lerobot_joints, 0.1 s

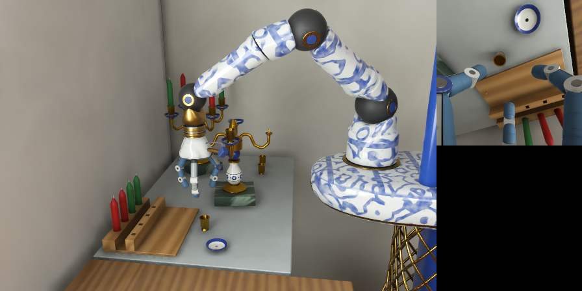R joints -46 46 -38 90 32 56 -40, 539 184 947, -1 0 -100, 79 61 -1, 69, tips 0 -43 147, 37 21 146, -37 21 146. Torso joints 587. Base. Camera 258 1178 1395, 21 -93 -30, -98 -21 -3
{"j1.pos": -46.1, "j2.pos": 46.3, "j3.pos": -37.5, "j4.pos": 90.1, "j5.pos": 32.3, "j6.pos": 55.5, "j7.pos": -39.7, "grip.pos": 49, "thumb_x.pos": 0.0, "thumb_y.pos": -42.8, "thumb_z.pos": 146.6, "index_x.pos": 36.9, "index_y.pos": 21.3, "index_z.pos": 146.4, "middle_x.pos": -36.8, "middle_y.pos": 21.2, "middle_z.pos": 146.5, "t1.pos": 587.3, "forward.pos": 0.0, "left.pos": 0.0, "turn_left.pos": 0.0}

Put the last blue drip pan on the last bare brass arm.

{"j1.pos": -49.3, "j2.pos": 47.6, "j3.pos": -33.2, "j4.pos": 94.6, "j5.pos": 33.1, "j6.pos": 48.1, "j7.pos": -47.9, "grip.pos": 49, "thumb_x.pos": 0.0, "thumb_y.pos": -42.6, "thumb_z.pos": 146.6, "index_x.pos": 36.9, "index_y.pos": 20.7, "index_z.pos": 146.4, "middle_x.pos": -37.2, "middle_y.pos": 21.2, "middle_z.pos": 146.5, "t1.pos": 586.9, "forward.pos": 0.0, "left.pos": 0.1, "turn_left.pos": 0.0}
